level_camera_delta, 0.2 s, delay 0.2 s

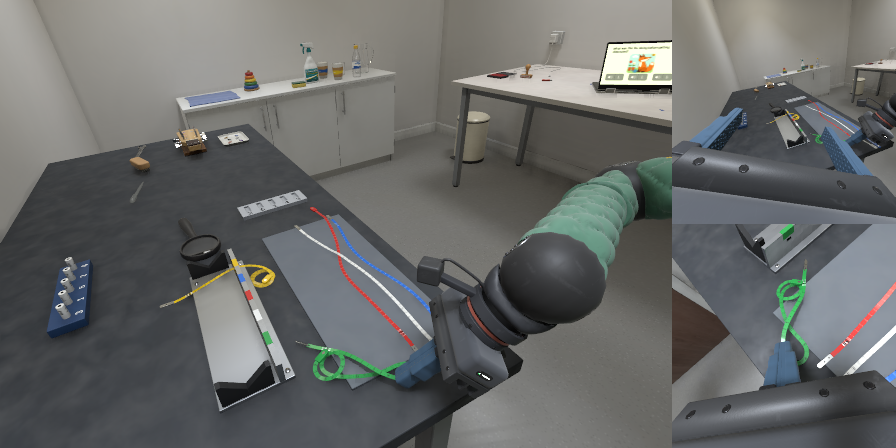R 60 402 278, -63 77 6, 9 0 100, 0. L -112 157 33, -20 7 98, 92 37 16, 110. Base. Camera 426, -4 52 85, 100 8 0

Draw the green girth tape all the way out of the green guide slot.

R500504498500500500500 L500500500500500500500 B500500500
